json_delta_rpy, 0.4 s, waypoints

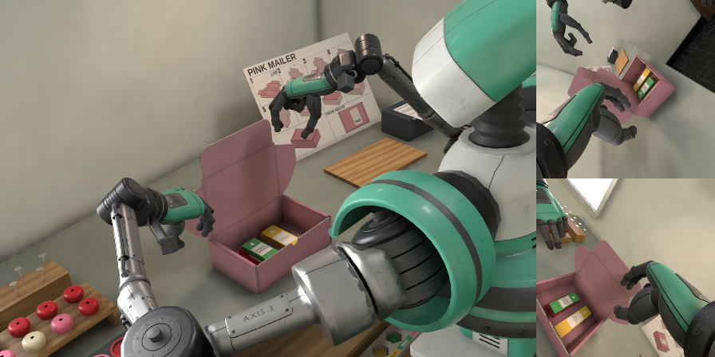R 503 -71 291, 26 14 -96, 83 47 30, 40, tips 15 19 124, 24 74 125, 6 74 125, -10 40 66, -21 39 59. L 518 206 167, 35 -20 -92, 11 98 -17, 36, tips 15 -21 124, 24 -72 125, 6 -73 125, -10 -40 66, -21 -39 59. Base. Camera -283 690 808, 65 -57 -50, -69 -72 -9

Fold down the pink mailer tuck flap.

{"right": {"position": {"x": 40.9, "y": 27.0, "z": 28.5}, "rotation": {"roll": 2.7, "pitch": -4.2, "yaw": -15.4}, "thumb": {"thumb_x": -0.2, "thumb_y": -0.3, "thumb_z": 0.1}, "index": {"index_x": 0.0, "index_y": -0.7, "index_z": 0.0}, "middle": {"middle_x": 0.0, "middle_y": -0.1, "middle_z": 0.0}, "ring": {"ring_x": 0.0, "ring_y": -0.1, "ring_z": 0.3}, "little": {"little_x": 0.4, "little_y": -0.7, "little_z": 0.0}}, "left": {"grip": 0.38, "thumb": {"thumb_x": 0.2, "thumb_y": -0.4, "thumb_z": 0.3}, "index": {"index_x": 0.0, "index_y": -0.2, "index_z": 0.0}, "middle": {"middle_x": 0.0, "middle_y": -0.2, "middle_z": 0.0}, "ring": {"ring_x": 0.0, "ring_y": 0.0, "ring_z": 0.1}, "little": {"little_x": 0.4, "little_y": 0.1, "little_z": -0.4}}, "base": {"forward": 0.1, "left": 0.2, "turn_left": 0.0}}
